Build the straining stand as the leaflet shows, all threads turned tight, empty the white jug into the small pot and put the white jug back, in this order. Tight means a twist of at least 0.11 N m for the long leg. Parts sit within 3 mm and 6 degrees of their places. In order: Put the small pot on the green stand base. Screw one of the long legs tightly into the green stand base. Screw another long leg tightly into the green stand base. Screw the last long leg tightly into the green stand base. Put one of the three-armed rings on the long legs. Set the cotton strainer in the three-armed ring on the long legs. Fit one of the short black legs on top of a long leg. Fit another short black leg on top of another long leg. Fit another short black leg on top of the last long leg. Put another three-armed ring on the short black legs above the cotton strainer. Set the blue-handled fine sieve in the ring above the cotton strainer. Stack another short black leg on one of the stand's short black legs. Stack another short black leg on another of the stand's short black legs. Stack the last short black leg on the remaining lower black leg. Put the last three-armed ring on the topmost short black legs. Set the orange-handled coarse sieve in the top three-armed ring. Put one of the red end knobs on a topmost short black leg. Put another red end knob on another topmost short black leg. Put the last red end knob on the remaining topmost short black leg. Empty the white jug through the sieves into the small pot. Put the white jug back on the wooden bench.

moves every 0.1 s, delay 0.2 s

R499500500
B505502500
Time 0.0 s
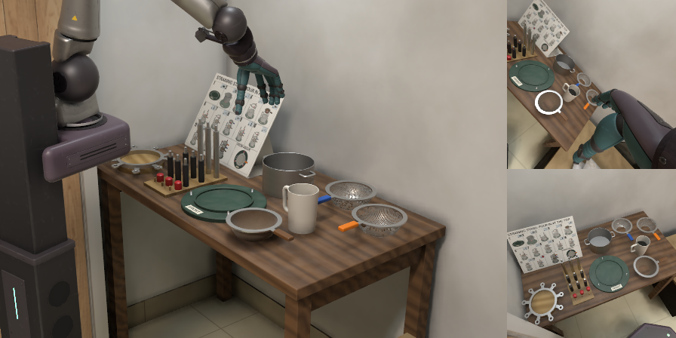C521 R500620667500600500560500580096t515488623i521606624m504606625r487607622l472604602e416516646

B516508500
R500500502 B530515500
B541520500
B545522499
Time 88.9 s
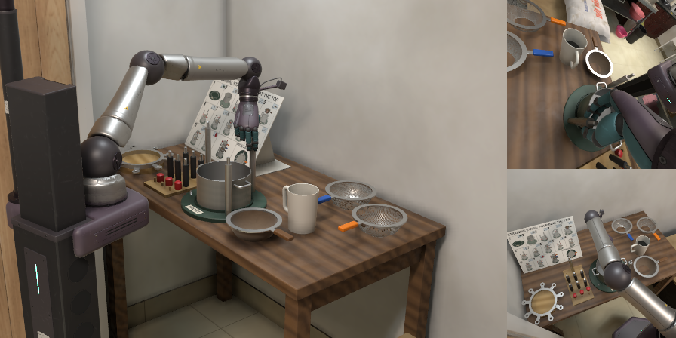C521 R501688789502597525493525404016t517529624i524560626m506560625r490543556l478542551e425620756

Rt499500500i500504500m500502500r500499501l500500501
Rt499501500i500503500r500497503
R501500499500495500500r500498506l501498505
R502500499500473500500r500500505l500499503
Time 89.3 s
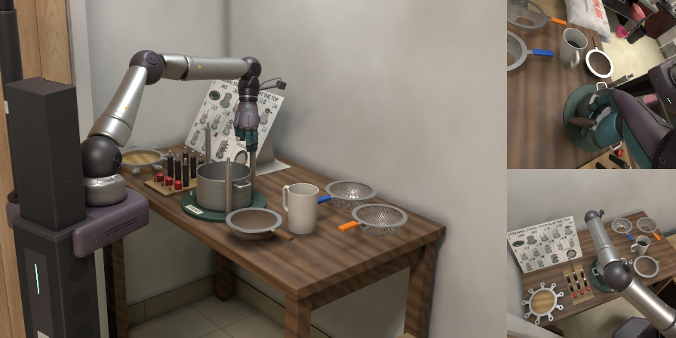C521 R501688789502597525493526404023t516527624i524564626m506565625r490543556l478542551e425619756

R502499500501450500500r500500503l500499502
R502498500501433500500i499500500r500500502l501498503
R503499500500426500500r500500502
R503500500499423499500r500500502e485466478
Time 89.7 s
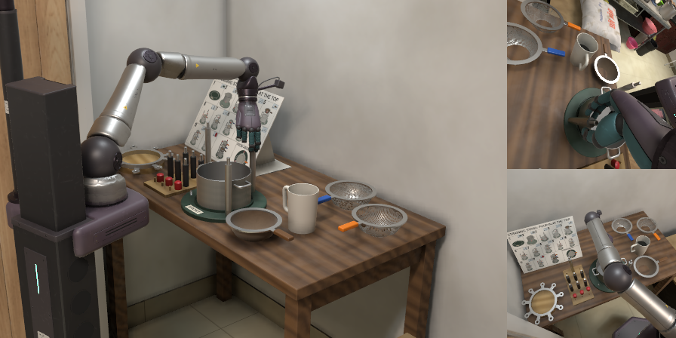C521 R501689789495597526518526405023t516528624i524566626m506565625r490541562l478540555e422617755

R502500501500423499500r500500502l500500501
R501499502500423499500r500500502
R501499502501423499500l500501501
R500499502501423499500
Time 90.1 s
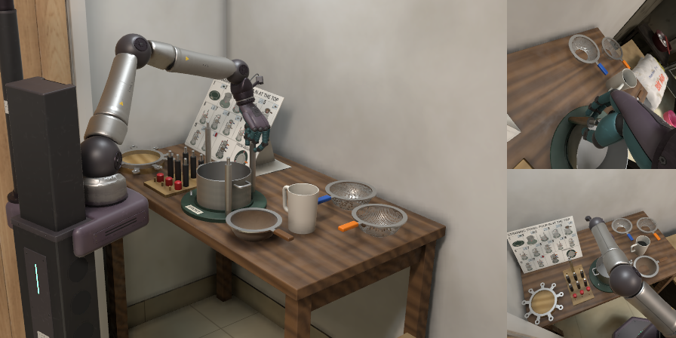C521 R501689789476596513584527453023t516528624i523566626m506565625r490541564l479538558e417605748

R499498502501423499500
R499498502501423499500
R498497502502423499500r500499500
R498497501502423499500
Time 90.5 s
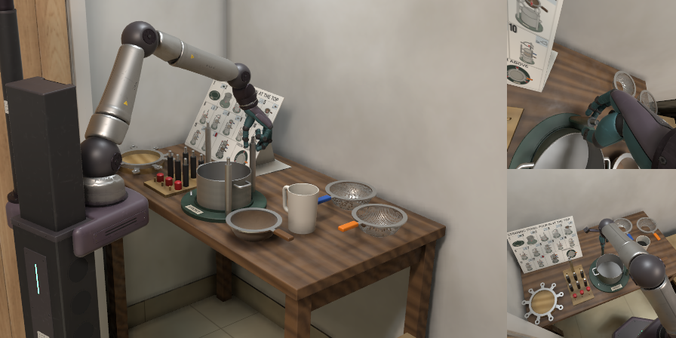C521 R501689789474596490589528536023t516528624i523566626m506565625r490541566l479539559e426595734

R498497500502424500500e547510474
R497498499502424500500
R497498499502423501500
R497499498501423501500
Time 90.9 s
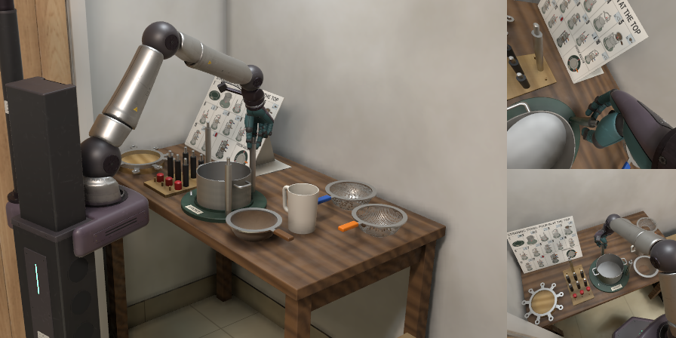C521 R501689789492596474528528592023t516528624i523566626m506566626r490540566l479539559e441594722

R498499497501423501500
R498499496501423501500
R499499495500424501500
R499499495500424501500
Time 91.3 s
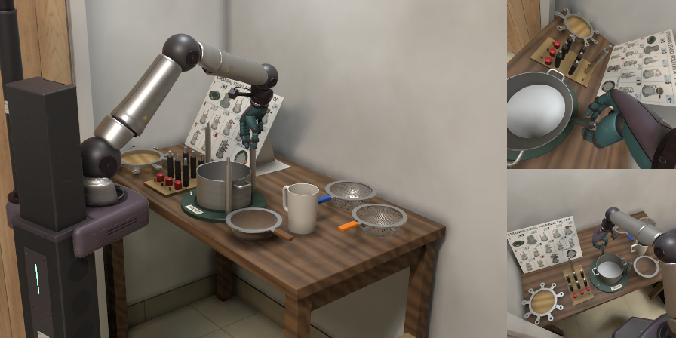C521 R501688790515596478446527579023t516528624i523566626m506566626r490540566l479539559e454602720

R499500495499429501500
R499500497499451501500
R499500498499474501500
R500499498
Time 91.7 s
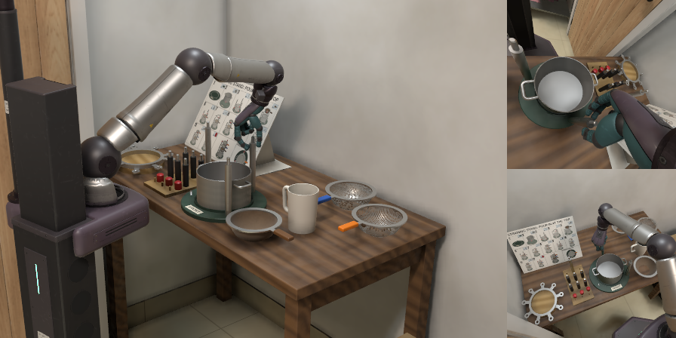C521 R501688789527596498404527509023t516528624i523566626m506566626r490540566l479539559e460612725

hold
hold
Rt499502500i500498500m500498500
Rt499505500i500494500m500495500
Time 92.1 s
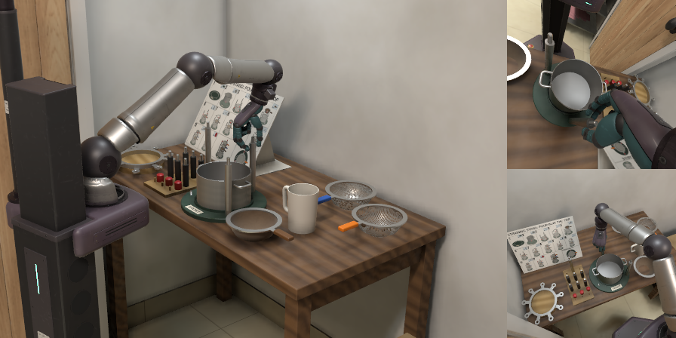C521 R501688789526597503404526486023t516528624i523566626m506566626r490540566l479539559e461614727

Rt500505500m500494500
Rt500500499i500494500m500494500
Rt500503499i500498499m500499499
Rt501508498i500498499m500498498r500500499
Rt501513497i499497499m500496498r500500497l500500497
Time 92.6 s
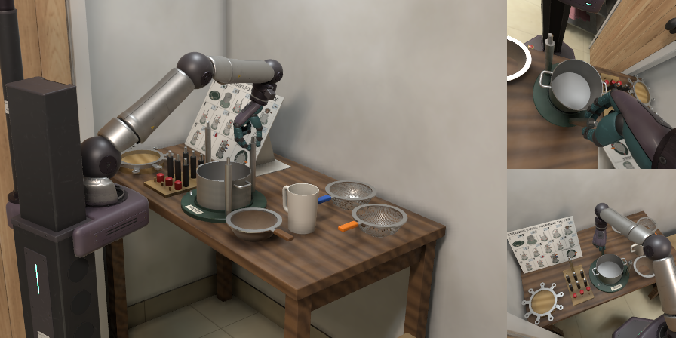C521 R501688789525597503404526486016t515529624i524559626m506560626r490540566l479539559e461614727

Rt501513497i499495499m500495498l501500497
Ri499495498r500500497
R499499500500516500500m500494498r500500497l501501498
R499500501500540500500l500500498
R500499502500561500500r500500497l500500498e493480486
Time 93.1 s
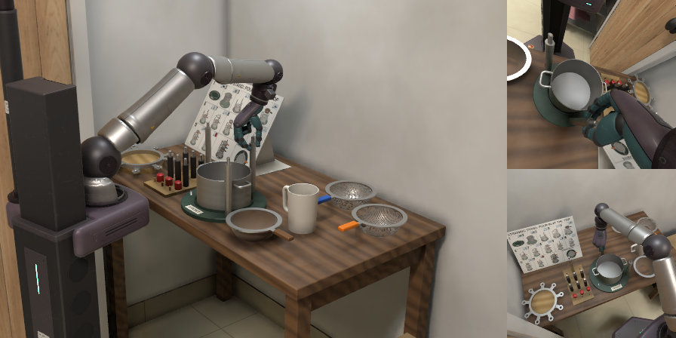C521 R501688789525597503404526486014t515531624i523559625m506561625r490540563l479539556e461614727

R501500502500571500500l500500498
R502500502500575500500r500501497l500501498
R502500502501577500500
R503500501501577499500
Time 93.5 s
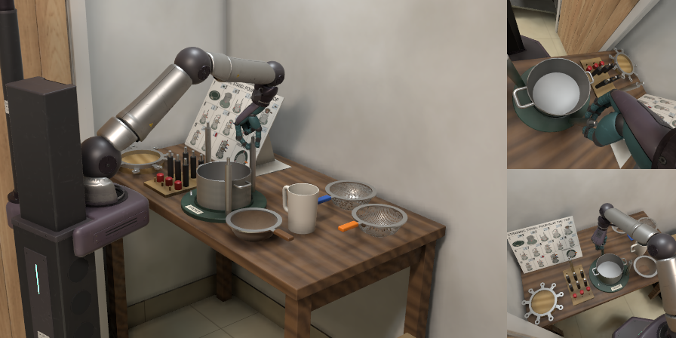C521 R501688789523597488412526540014t515531625i523559625m507561625r490540559l479540554e459609723

R503500500501577499500t502513496r500501499l500501499
R503500499500577499500
R503500498500577500500
R503500497500577499500m499494497r499501499l500501499
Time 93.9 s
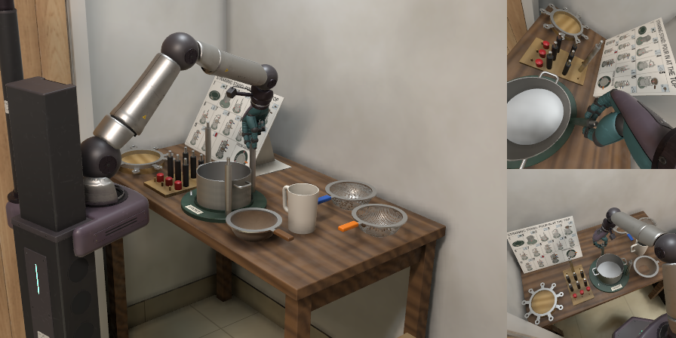C521 R501688790506596474476526594014t515531624i523559625m507561625r490541557l479541552e451599720

R502500496500576499500
R502500496500576499500e447502539
R502500495500577499500
R501500495499577499500
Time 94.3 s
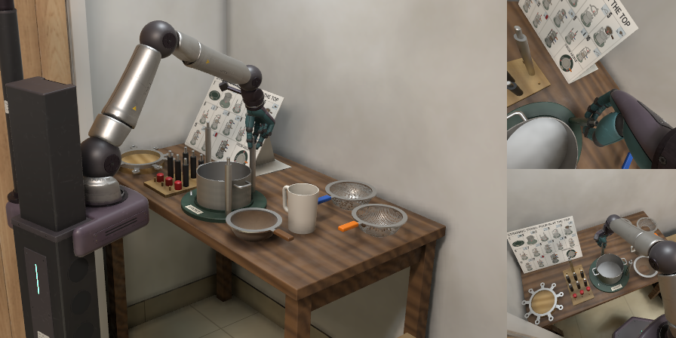C521 R501689789483596479558527577014t515532624i523560625m506562625r490542556l478542551e436593725

R500499495499577499500
R499499495499577499500
R498499495499577499500
R498499495499576500500
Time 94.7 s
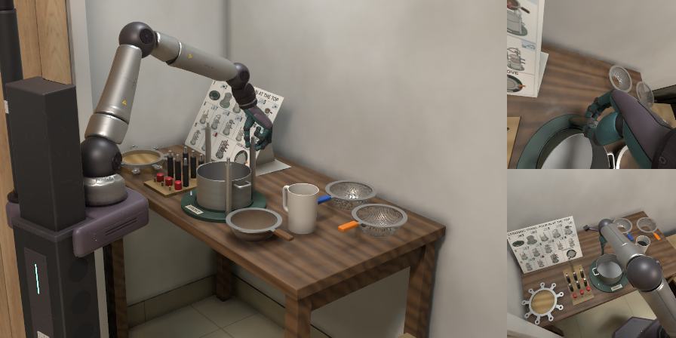C521 R502689789473596501596527503014t515532624i524560625m506562625r490542556l478542551e420598740

R497499496499576500500t501511497r500501499
R497499496499576501500
R496500497499576501500
R497500497499561501500
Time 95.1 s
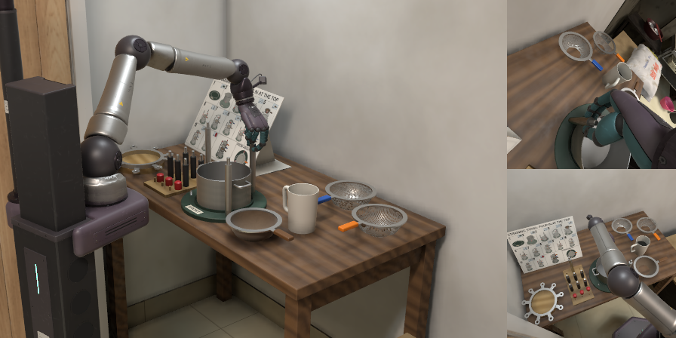C521 R502689789484596521562526426014t515532624i524560625m506561625r490542556l478542551e417610751

R497500498499537501500
hold
R499499498t500510497
Rt500511497
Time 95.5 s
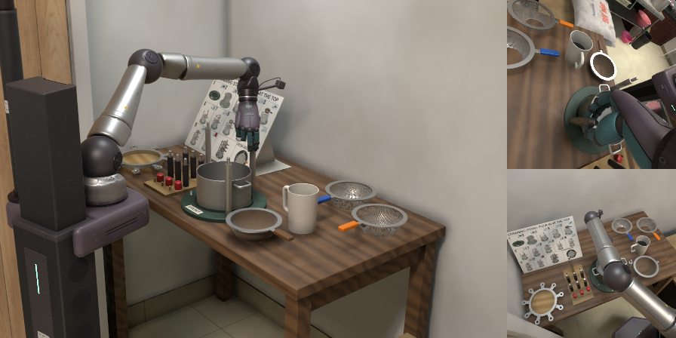C521 R501689789501597525497525403014t515532624i524560625m506561625r490543556l478542551e424619756

R499499498501500500500
Rt500512497m500495498
hold
Rt500508498i499497499m500496499
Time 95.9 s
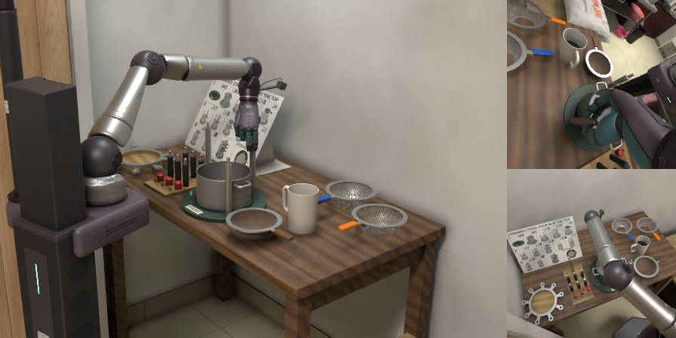C521 R501689789502597525493525403014t516531624i524560625m506560625r490543556l478542551e425620756

Rt500502500i500499500m500499500
Rt500499500i500501500m500501500
Rt500497500i500503500m500504500
Ri500503500
hold
Ri500502500r500499502l500499501
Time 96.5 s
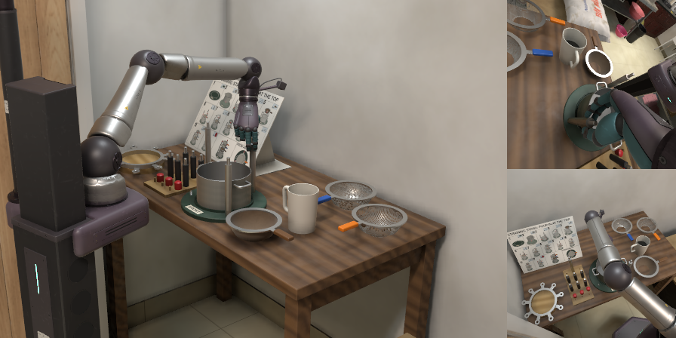C521 R501689789502597525493526404018t516529625i524561625m506562625r490543556l478542551e425619756

Rm500501500r500499504l501498503
R501500499500494500500r500498507l501498506
R502500499500473500500i500501500l500499504
R503499500500449500500r500500502e479483495
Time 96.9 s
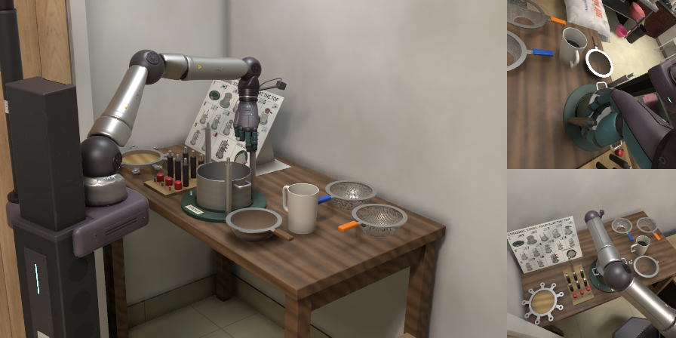C521 R501689789502597526493526404022t515528625i524564625m506565625r490541559l478540553e425619756

R503499500500432500500r500500502l500500502
R503499500500426500500r500500502
R502499500500424499500
R502499501500423499500r500500502l501500501
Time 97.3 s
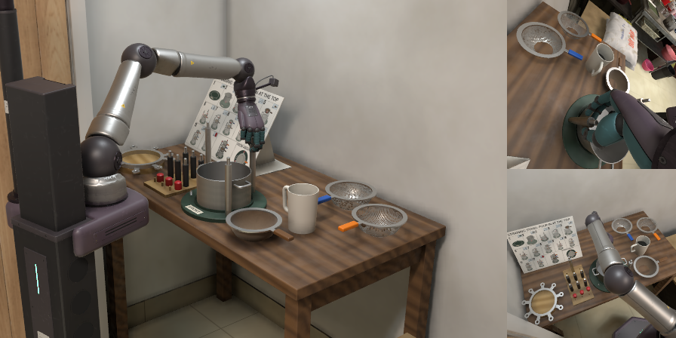C521 R502689789487596523546526415022t515528625i524565625m506565625r490541563l478540557e420614754

R501499501500423499500
R500499502500423499500l500500501
R500499502501423499500l500499501
R499499502501423499500
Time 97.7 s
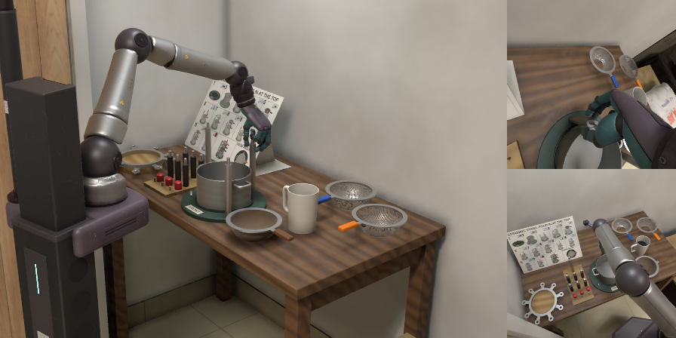C521 R502689789473596505595527483022t515528625i524565625m506565625r490540566l479540559e418602745

R499498502501423499500
R498498502502423499500
R498497502502423500500e548502467
R498497501502423500500
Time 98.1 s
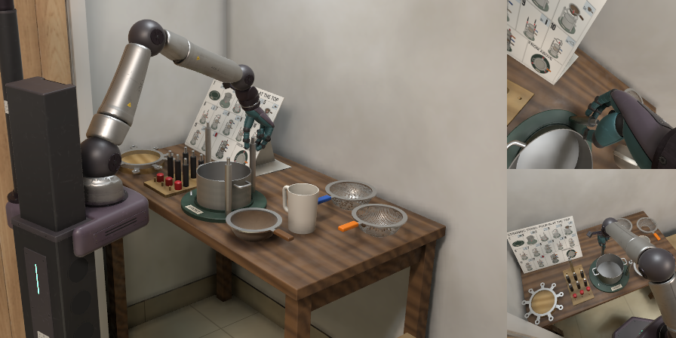C521 R501689789479596482573528563022t515528625i524565625m506565625r490540566l478539559e429594731

R497498500502423500500
R497498499502423501500
R497499498501423501500
R498499497501423501500
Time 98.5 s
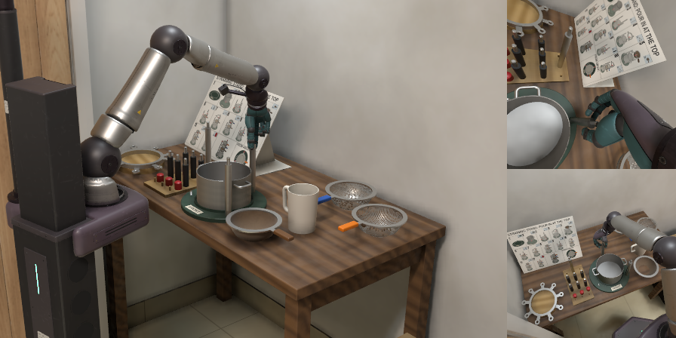C521 R501689790501596473496527596022t515528625i524565625m506565625r490540566l478539559e445596721

R498499496501423501500
R498499495500424501500
R499499495500424501500
R499500495499429501500
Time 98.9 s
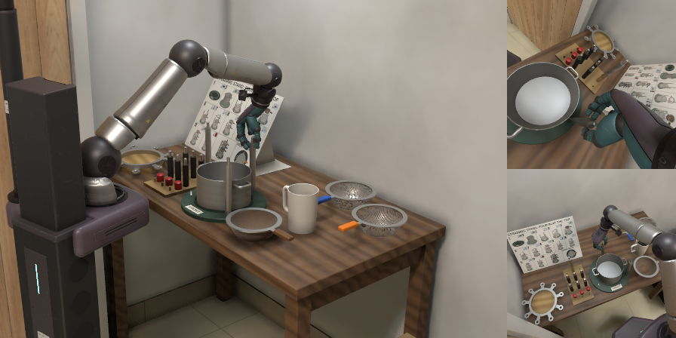C521 R501689789522596485422527557022t515528625i524565625m506565625r490540566l478539559e457605721

R499500496499451501500
R499500497499474501500
hold
hold
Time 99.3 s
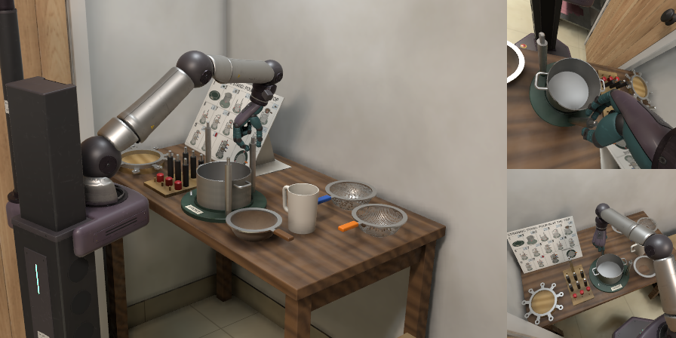C521 R501689789526596502404526491022t515528625i524565625m506565625r490540566l478539559e461613726

hold
Rt500502500m500499500
Rt500506500i500496500m500495500
hold
Rt499501499i500495500m500495500
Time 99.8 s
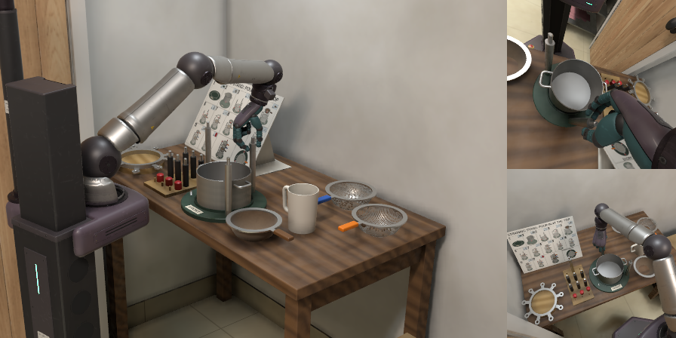C521 R501689789526597503404526486022t516528625i524565625m506565625r490540566l478539559e461614727

Ri500495500m501500500
Ri500495500
Rt501510498i499498499m500497498
Rt502520494i498495497m499491496r500500497l501501498
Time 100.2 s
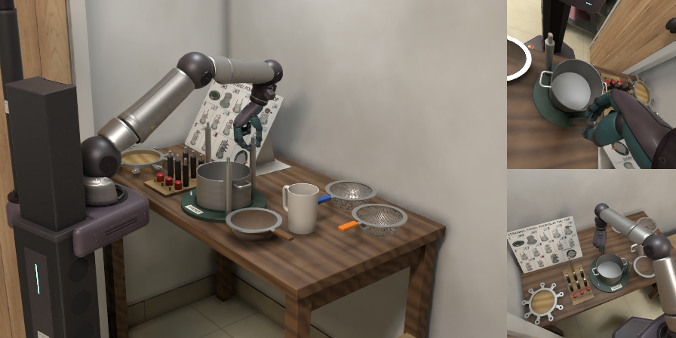C521 R501689789526597503404526486016t515529625i524560625m506561626r490540566l478539559e461614727

Rt502523493i498493497m499490496
R499499500500516500500r500500497l501500497
R499499502500540500500r500500497l500500498
R500499503500561500500m499489496l500500498
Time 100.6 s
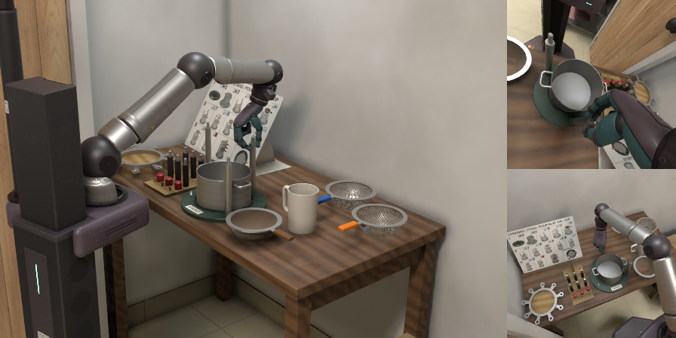C521 R501689789526597503404526487013t515532624i523559625m506561625r490540563l479540557e461614727

R501499503501571500500r500500497l500500498e488474484
R501499502501575499500
R502499502500576499500t501520493r500501497l501501498
R503500501500577499500
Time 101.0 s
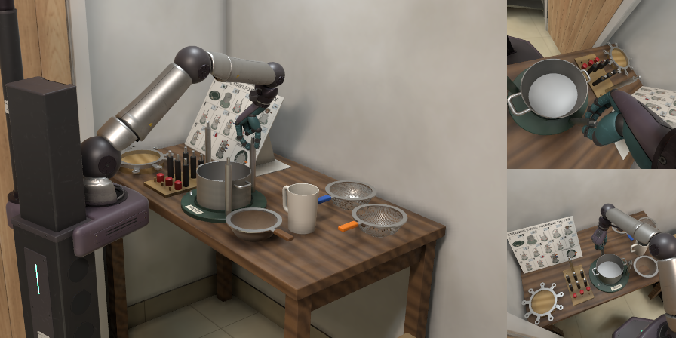C521 R501689789522597486417526550013t516532624i523559625m505561625r490540560l479540555e460609723

R503500501500577500500r500501498l500501498
R504500499501577499500r500501498
R504500498500576499500t501523492i499492497m500488495l500501498
R503500497500576499500t501526490i499491496m500487494r499501499l500501499
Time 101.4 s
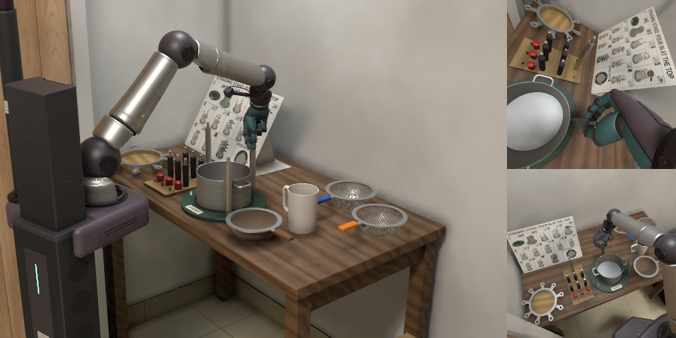C521 R501689790502596474487526596013t516532624i523558625m505561625r490541557l479541552e450599720

R503500496500576500500t501528489i498490496m500485493r499501499
R503500496500576500500
R502500495499577500500e449512545
R501500494499577500500r500501500
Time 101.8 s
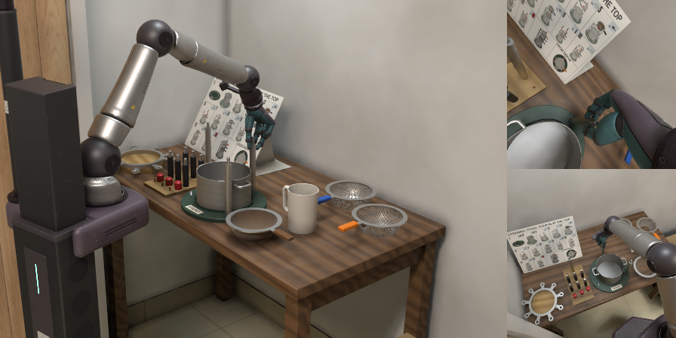C521 R501689790481597482566526570012t515533624i523558624m505561625r490542556l478542551e436593725

R500500494498577500500
R499500494498576500500
R498500494498576500500
R497500494498577500500
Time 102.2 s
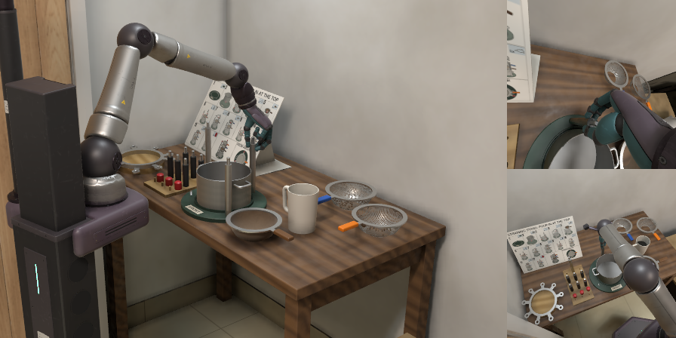C521 R502689789474596504596526492012t516533624i523558625m505561625r490543556l478542551e420598740

R496500495499577501500
R495500495499577501500
R494500495500576502500t505527489m500483492
R494500496500561502500
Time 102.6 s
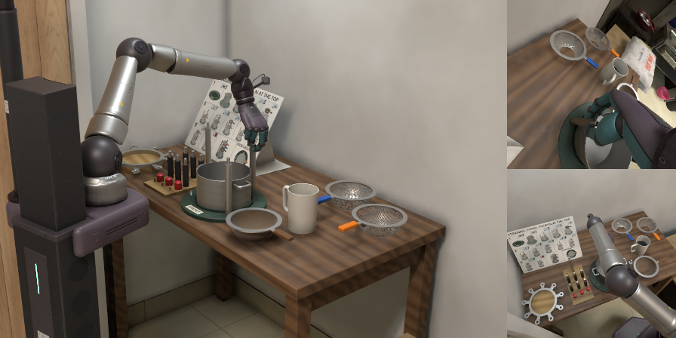C521 R502689789487597523554526420012t511533624i523557624m506563626r490543556l478542551e417610752

R495500497500537502500t511527489i499492497m499482491
hold
Rt516527490i498494498m498481491
hold
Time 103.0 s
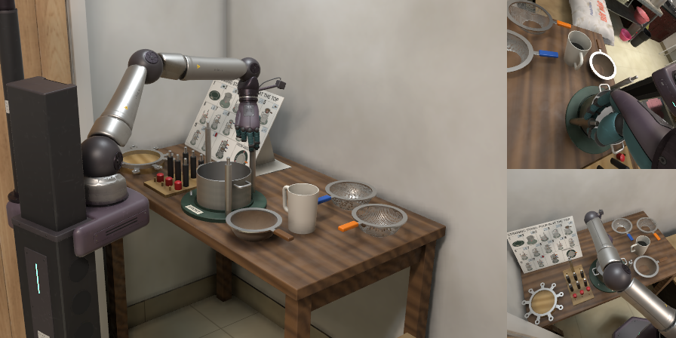C521 R502689789504597526496526403010t506534623i524555624m507562626r490543556l478542551e424619756

Rt516527489
Rt512520494i498495498m497487494
Rt503506499i500497499m498496499
Rt499499499i500499499m500502500
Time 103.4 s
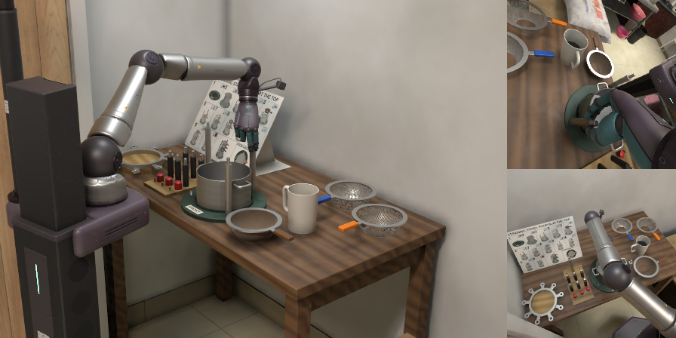C521 R501689789504597525494525404012t509533624i524558625m509562626r490543556l478542551e424619756

Rt498497499i500501499m501506500
Rt499495499i500504499m501508500
Rt504495500i500507500m499504500r500500503l500500503
R500499499t506497501i499507501r500498506l501498505
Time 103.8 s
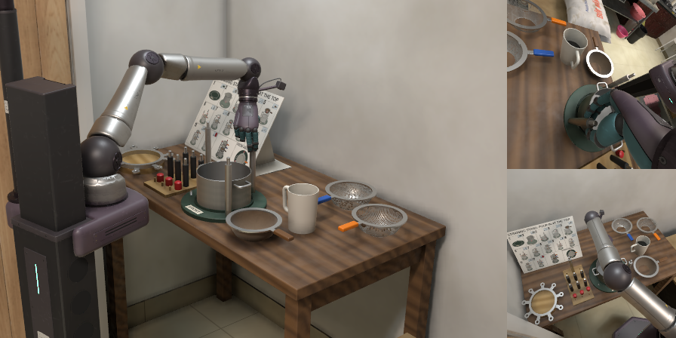C521 R501689789503597526494526404017t507530623i525559624m508565625r490543556l478542551e425619756

Rt505500501i499504501m499499500r500499504l500499503
Rt503501501m499499500r500498505l501498504
Rt502501500
Rr500498503l501499503
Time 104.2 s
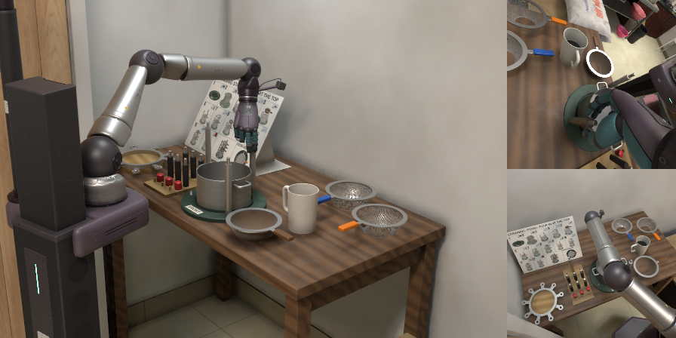C521 R501689789502597526494526404025t513526624i524566625m507567625r490542561l478540555e425619756

Rr500500502l500500502
Rr500500502
hold
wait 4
R501499498
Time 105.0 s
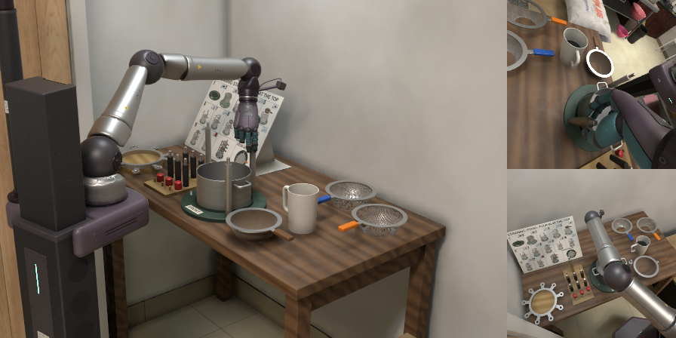C521 R501689789502597526494526404024t514527624i524566625m506566625r490540566l479539559e425619756

hold
hold
R500499499
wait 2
R500497499
R500492499
R500483499500498500500
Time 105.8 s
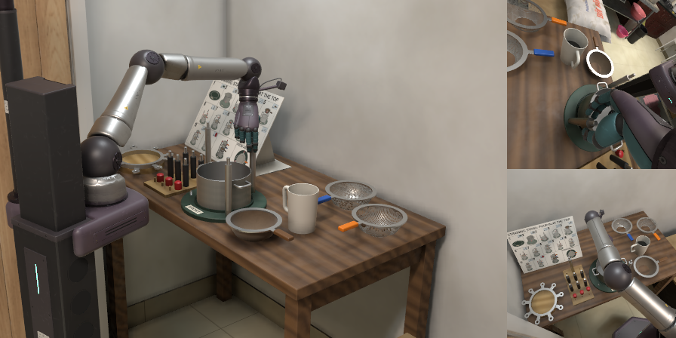C521 R501689789502597526494526404024t514527624i524566625m506566625r490540566l479539559e425619756

R499473499500493500500
R496466503500483500500
R491464508500471500500
R483470516500459500500e475480493
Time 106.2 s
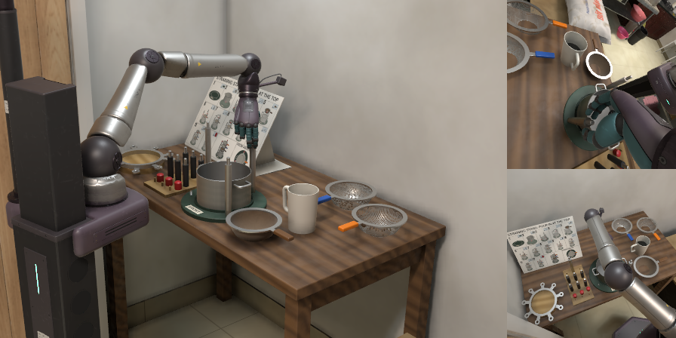C521 R501684789502597526496526403024t515527624i524566625m506566625r490540566l479539559e425617755

R476480523500449500500e468480492
R470491529500444500500e466480492
R467499533500442500500e469481490
R466504535500441500500e474482489
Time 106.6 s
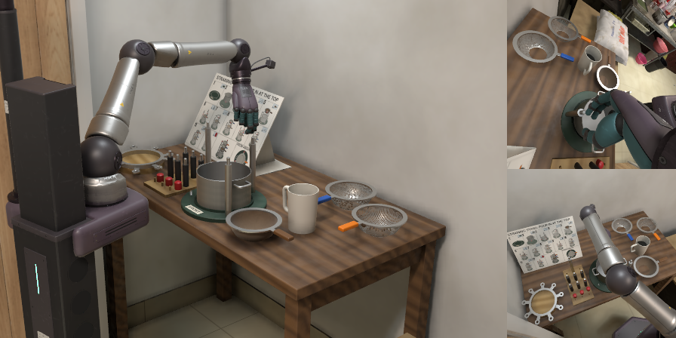C521 R496674794491597524536526410024t515527624i524566625m506566625r490540566l479539559e417611752

R466506536500441500500e480484488
R466505537500441500500e487485488
R467504538500441500500e493487489
R467502539501441500500
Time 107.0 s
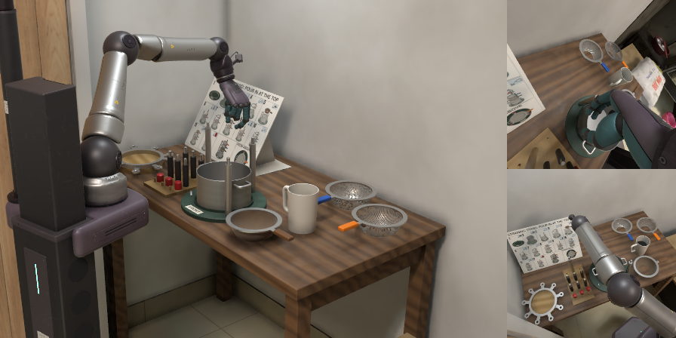C521 R485675805477596513585526454024t515527624i524566625m506566625r490540566l479539559e408604748

R467501540501441500500
R469500538501443500500
R471501536501446499500
R478501529501456499500
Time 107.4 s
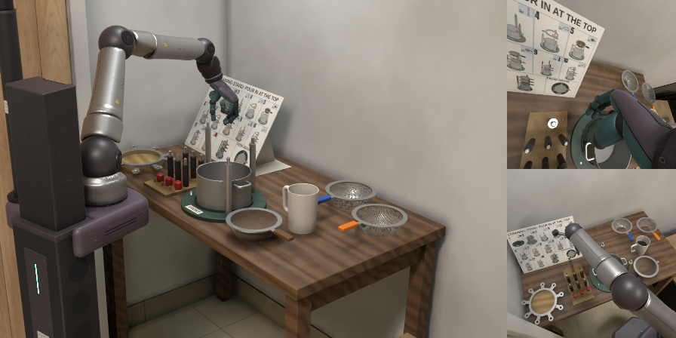C521 R473676818474596495595527518024t515527624i524566625m506566625r490540566l479539559e407600745

R484502520501468500500
R492502511501480500500
hold
R499500500
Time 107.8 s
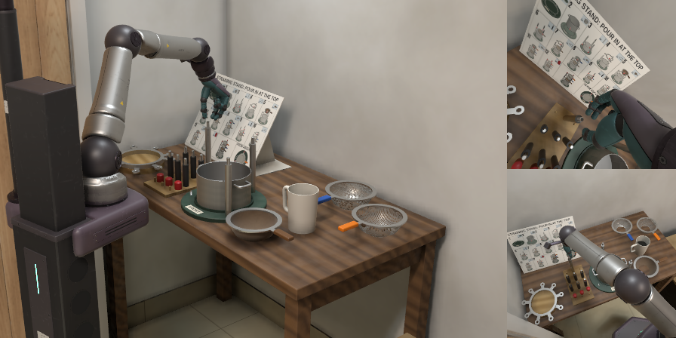C521 R465677829481597482571526565024t515527624i524566625m506566625r490540566l479539559e412600744

hold
hold
hold
hold
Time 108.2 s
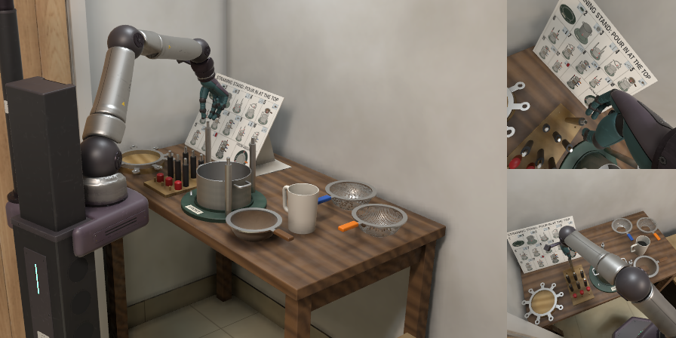C521 R464677830483597481565526571024t515527624i524566625m506566625r490540566l479539559e413600744

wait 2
R500502499
R500505499
R500513499500500501500
R501519499
R501524498
R501525498
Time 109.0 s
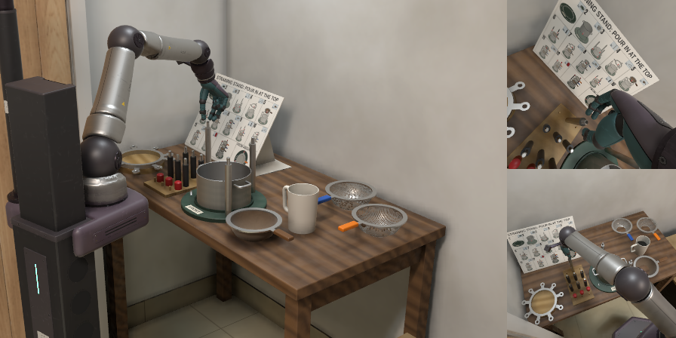C521 R464679830483597481565526571024t515527624i524566625m506566625r490540566l479539559e413600744

R500520498
R500514498
hold
R500502499
